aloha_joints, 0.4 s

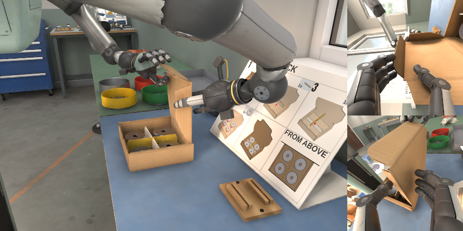R joints 74 38 -97 75 -58 58 114, 478 -76 967, -46 79 -40, 89 43 -18, 49, tips 0 -37 145, 23 30 146, 0 30 146, -23 30 146. L joints 54 66 -106 112 27 33 45, 453 89 1024, 31 -95 6, 20 0 -98, 38, tips 0 28 145, 23 -29 146, 0 -28 147, -23 -25 147. Torso joints 803. Base. Camera 224 -747 1234, 27 88 -39, 95 -30 -1
[0.941, 1.154, -1.850, 1.962, 0.469, 0.568, 0.789, 0.30, 0.000, 0.028, 0.145, 0.023, -0.029, 0.146, 0.000, -0.028, 0.147, -0.023, -0.025, 0.147, 1.299, 0.659, -1.701, 1.315, -1.013, 1.014, 1.993, 0.39, 0.000, -0.037, 0.145, 0.023, 0.030, 0.146, 0.000, 0.030, 0.146, -0.023, 0.030, 0.146, 0.803, 0.000, 0.000, 0.000]

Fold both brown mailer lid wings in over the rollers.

[1.100, 1.341, -1.811, 2.106, 0.142, 0.494, 1.415, 0.35, 0.000, 0.032, 0.145, 0.023, -0.030, 0.147, 0.000, -0.030, 0.147, -0.023, -0.030, 0.147, 1.294, 0.660, -1.694, 1.318, -1.010, 1.008, 1.999, 0.35, 0.000, -0.032, 0.145, 0.023, 0.030, 0.146, 0.000, 0.030, 0.146, -0.023, 0.030, 0.147, 0.803, 0.000, 0.000, 0.000]
